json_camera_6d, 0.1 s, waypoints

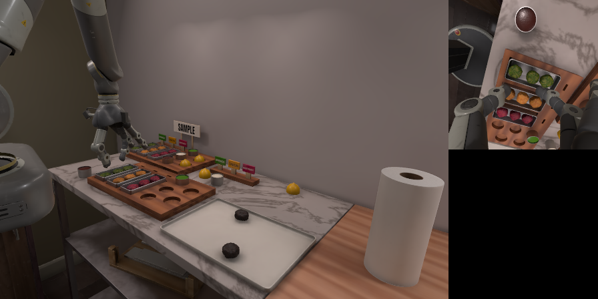R -360 26 947, 0 97 26, 36 -24 90, 49, tips 0 -37 176, 30 124 157, 0 36 178, -30 125 157. Base. Camera 392, 3 -96 -28
{"arm": {"position": [-0.360, 0.026, 0.947], "rotation": [-0.932, -0.092, 0.349, 0.361, -0.238, 0.902], "gripper": 0.049, "thumb": [0.000, -0.037, 0.176], "index": [0.030, 0.124, 0.157], "middle": [0.000, 0.036, 0.178], "ring": [-0.030, 0.125, 0.157]}, "base": [0.000, 0.000, 0.000]}

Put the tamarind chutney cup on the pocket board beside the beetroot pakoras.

{"arm": {"position": [-0.404, 0.020, 0.962], "rotation": [-0.828, -0.112, 0.550, 0.560, -0.205, 0.802], "gripper": 0.054, "thumb": [0.000, -0.039, 0.176], "index": [0.030, 0.125, 0.157], "middle": [0.000, 0.037, 0.178], "ring": [-0.030, 0.125, 0.157]}, "base": [0.000, 0.000, 0.000]}
